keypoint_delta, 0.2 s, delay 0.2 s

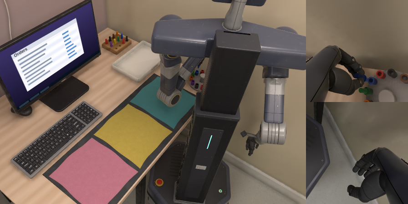R 589 1340 855, -4 96 -29, 12 30 95, 30, tips 15 24 125, 21 69 125, 4 69 125, -12 70 122, -28 72 109. L 298 1013 1213, 0 100 0, 4 0 -100, 3, tips 15 -37 124, 24 -54 126, 6 -56 125, -10 -42 56, -22 -42 51. Base. Camera 1843, 3 74 67, 100 -4 0

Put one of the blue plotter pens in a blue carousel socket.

R500500500501501504499499496t500500500i500500500m500500501r500501500l501500500 L499515500500500504500500495t502489496i499505498m500505498r500500500l501501501 B500500500
